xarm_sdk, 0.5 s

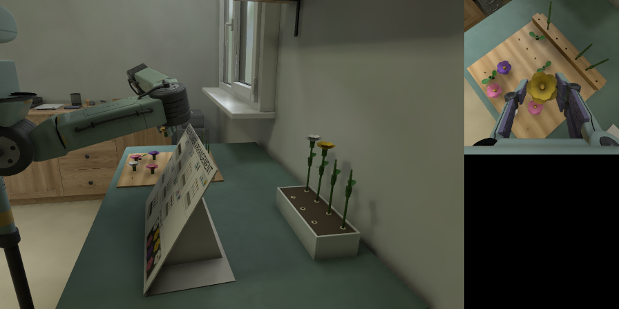R 550 507 183, 31 36 -88, 76 -64 0, 49. Base. Camera 565 -708 465, 20 93 -31, 98 -21 2
arm.set_servo_cartesian([549.8, 506.9, 182.7, 180.0, -28.4, 49.9])
arm.set_gripper_position(344)
base.move(0.0, 0.0, 0.0)

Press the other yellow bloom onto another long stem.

arm.set_servo_cartesian([616.3, 413.7, 235.2, 179.8, -27.9, 32.0])
arm.set_gripper_position(278)
base.move(0.0, 0.2, 0.0)
